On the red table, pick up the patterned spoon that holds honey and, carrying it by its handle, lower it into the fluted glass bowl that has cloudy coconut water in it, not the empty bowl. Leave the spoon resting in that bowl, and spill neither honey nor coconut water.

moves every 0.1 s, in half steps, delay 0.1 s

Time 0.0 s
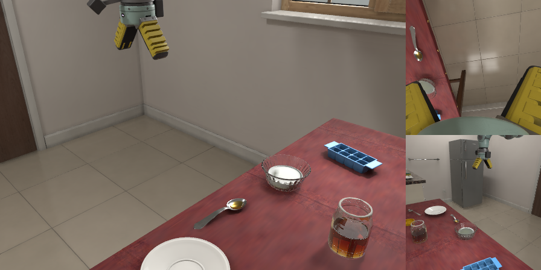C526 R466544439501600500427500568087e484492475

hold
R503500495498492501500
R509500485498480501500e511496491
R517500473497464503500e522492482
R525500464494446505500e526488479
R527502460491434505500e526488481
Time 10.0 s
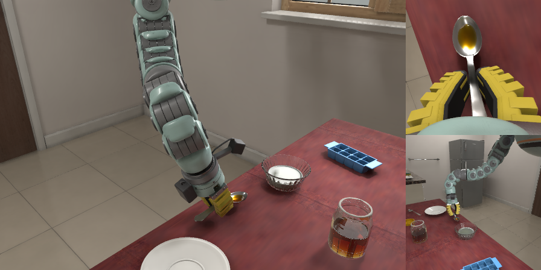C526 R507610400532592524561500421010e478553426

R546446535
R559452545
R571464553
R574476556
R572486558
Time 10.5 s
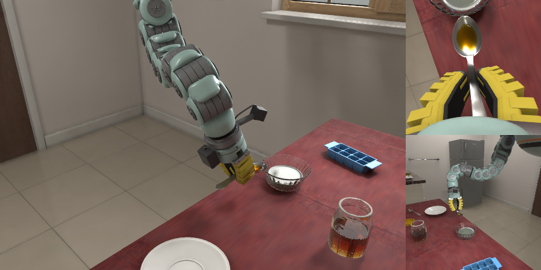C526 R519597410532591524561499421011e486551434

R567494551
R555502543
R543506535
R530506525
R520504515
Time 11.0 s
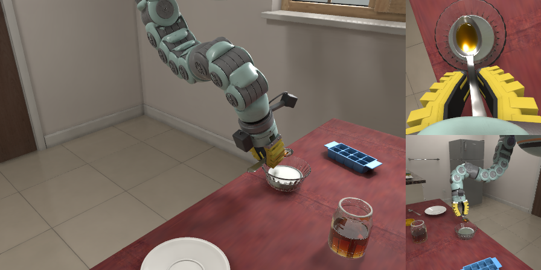C526 R535596423532591526562501421011e496551443

R509502505
R503500503
hold
R500500500
hold
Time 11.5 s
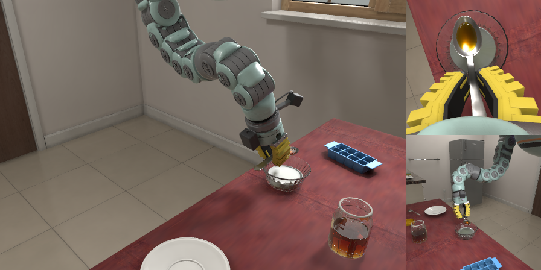C526 R538597425532591525562500421011e497551445

hold
hold
hold
R500506500497500503500
R501512502495500507500
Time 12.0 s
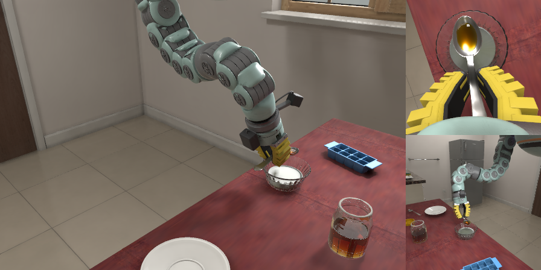C526 R538597425532591525562500421011e497551445

R503514503488500514500
R504512505482500522500
R505510506479500528500
R505508503477500529500
R507506502479500528500
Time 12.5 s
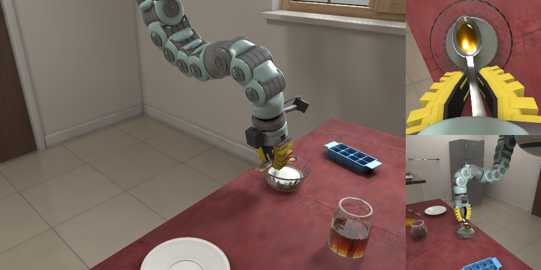C526 R538600426518597514562500421011e502551449

R508506504480500526500
R507508505482500522500
R505510503484500518500
R504512502487500513500
R504512502492500509500
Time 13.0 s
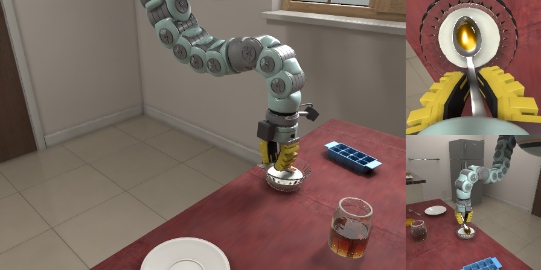C526 R540602427496600497562500421011e509550453

R501510502
R500506500
hold
hold
hold
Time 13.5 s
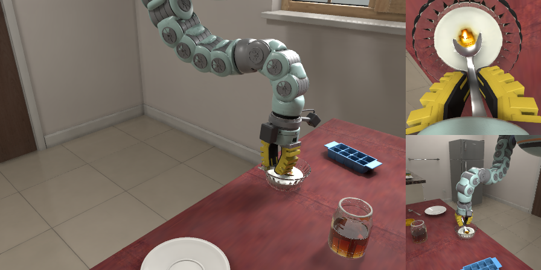C526 R540605427492599493562500421011e511550454

hold
hold
hold
R500500500500500500511
hold
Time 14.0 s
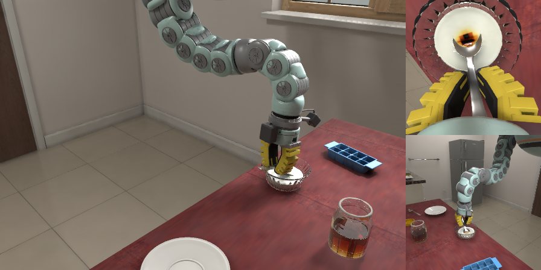C526 R540605427492599493562500421011e511550454

hold
hold
hold
hold
hold
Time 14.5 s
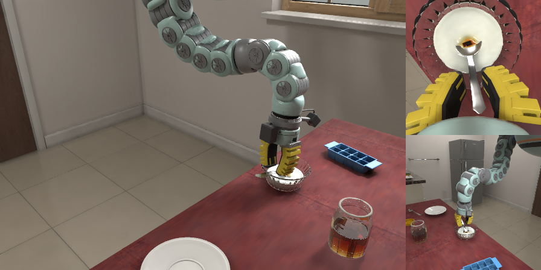C526 R540605427492599493562500421022e511550454

R500494500
R500484500500500500540
R497468500502500499540
R495454497503500497540
R493456495505500496540
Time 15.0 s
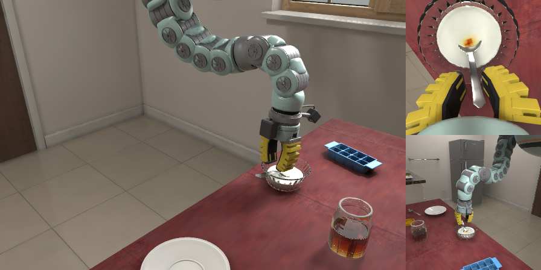C526 R540601427492599493562500421024e511549454

R494464492507500492540e500486500
R492474493508500491540e510480512
R489472493508502491537e515472516
R489470493509502492500e513470510
R484464490510500490500e511464504
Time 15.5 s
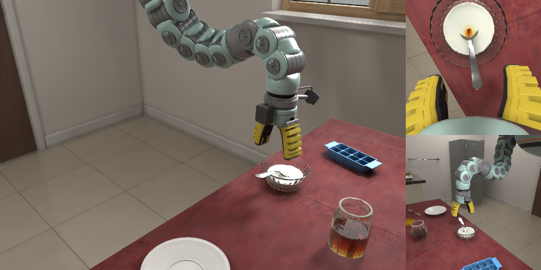C526 R538591425500600499562499421067e512544456

R479456486513500484500e510452497
R479456486513500484500e508448491
R484466487510500490500e506460488
R491480492506500495500e502476490
Re501490494
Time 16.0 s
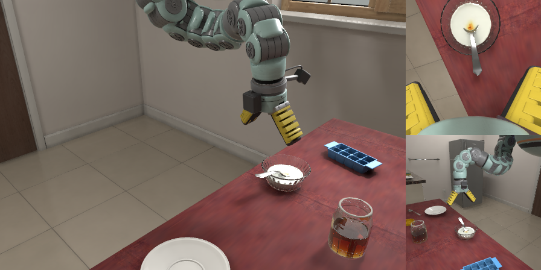C526 R534581422511599508562499421087e514533456

hold
hold
hold
hold
hold
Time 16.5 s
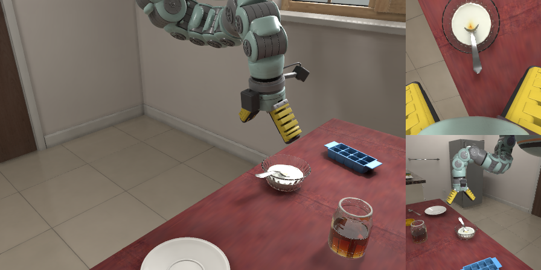C526 R533580422512599510562500421087e514532455

hold
hold
R499500498
hold
hold
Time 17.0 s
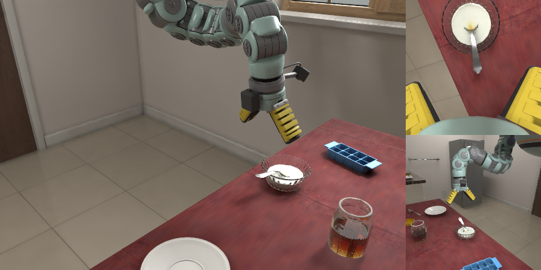C526 R533580422512599510562500421087e514532455

hold
hold
hold
hold
hold
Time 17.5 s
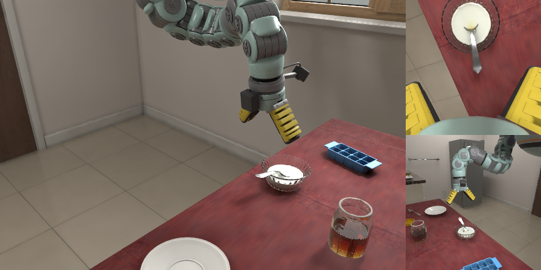C526 R533580422512599510562500421087e514532455

hold
hold
hold
hold
hold
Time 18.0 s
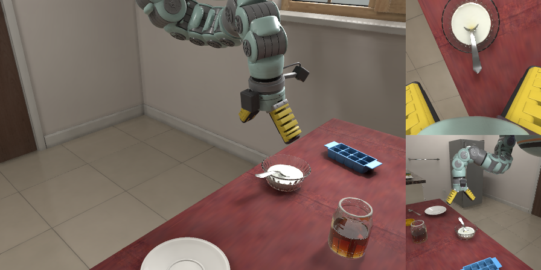C526 R533580422512599510562500421087e514532455

hold
hold
hold
hold
hold
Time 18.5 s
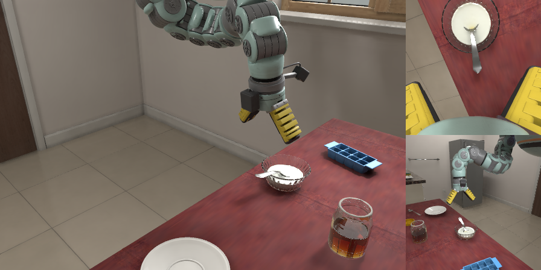C526 R533580422512599510562500421087e514532455

hold
hold
hold
hold
hold
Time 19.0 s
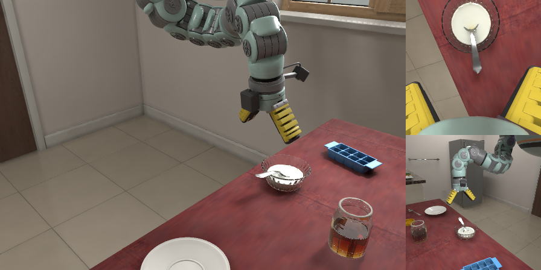C526 R533580422512599510562500421087e514532455

done
